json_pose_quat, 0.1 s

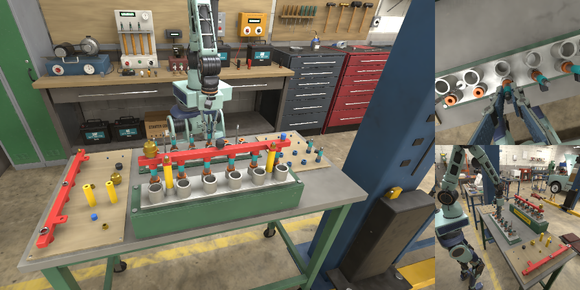R 379 -127 97, 0 0 -100, -27 -96 0, 15. Base. Camera 1110 -516 567, -73 43 -54, 49 87 3
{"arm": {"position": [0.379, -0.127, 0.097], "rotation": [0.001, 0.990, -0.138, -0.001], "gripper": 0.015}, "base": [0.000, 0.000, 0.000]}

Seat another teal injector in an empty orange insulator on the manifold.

{"arm": {"position": [0.379, -0.127, 0.092], "gripper": 0.000}}
